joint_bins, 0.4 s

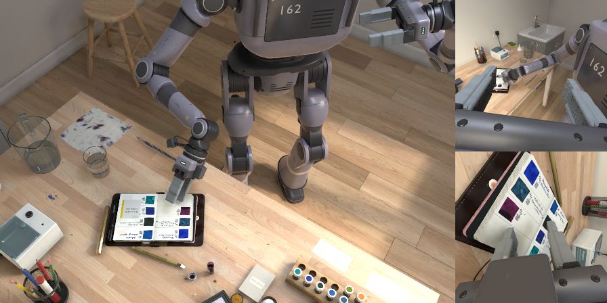R joints 6 42 -23 107 -5 -78 -15, 467 -426 56, 55 -51 -66, 48 -45 75, 45. L joints 59 31 -20 111 -61 78 -33, 359 76 487, -16 -96 -22, -97 20 -15, 94. Torso joints 388. Camera 1148 -423 1137, -60 13 -79, 19 98 1

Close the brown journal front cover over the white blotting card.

124 119 120 130 114 124 135 122 128 128 128 128 128 128 128 255 128
